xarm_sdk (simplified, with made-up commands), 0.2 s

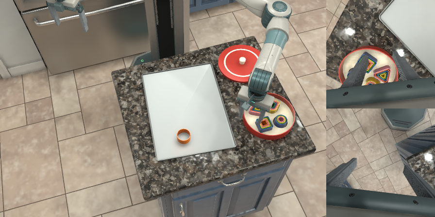R 469 -229 235, 0 0 -100, 0 100 0, 128. L 614 624 91, 0 0 -100, -16 -99 0, 67. Base. Camera 1483 633 1481, -49 -22 -84, -33 94 -6
right.set_servo_cartesian([469.3, -229.1, 235.3, -180.0, -0.1, 179.9])
right.set_gripper_position(850)
left.set_servo_cartesian([614.4, 624.0, 90.9, 179.9, 0.1, -8.9])
left.set_gripper_position(445)
base.move(0.0, 0.0, 0.0)

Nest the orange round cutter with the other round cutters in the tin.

right.set_servo_cartesian([469.2, -228.9, 235.4, -180.1, 0.0, 179.9])
left.set_servo_cartesian([647.2, 560.3, 90.3, 179.7, 0.0, -9.0])
